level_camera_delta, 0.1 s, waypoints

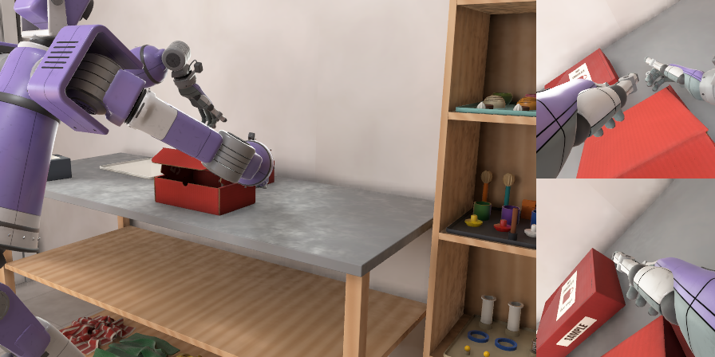R -77 347 1666, -65 25 72, 76 34 56, 0, tips 64 96 80, 23 80 105, 5 84 111, -13 79 106. L -199 204 1583, -7 97 -23, -54 -23 -81, 0, tips 64 -95 80, 23 -80 105, 5 -84 111, -13 -79 106. Base. Camera 433, 0 21 98, 100 -1 0

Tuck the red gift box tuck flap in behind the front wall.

R500500500t500500500i500500500m500500500r500500500 L510502494504504506500t500500500i500500500m500500500r500502500 B500500500
